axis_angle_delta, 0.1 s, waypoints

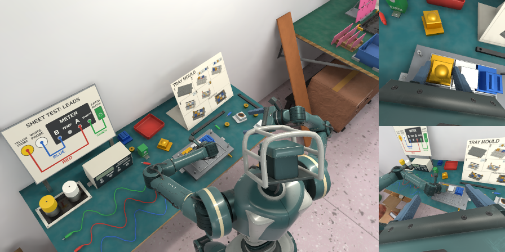R 356 -96 372, 52 66 -54, 78 -63 -1, 110. L 495 107 50, 58 23 -78, 38 -92 1, 53. Base. Camera -323 498 1362, 58 -26 -77, -37 -93 4

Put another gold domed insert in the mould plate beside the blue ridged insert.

left position: 0.0 0.0 0.6
base: 0.0 0.0 0.0
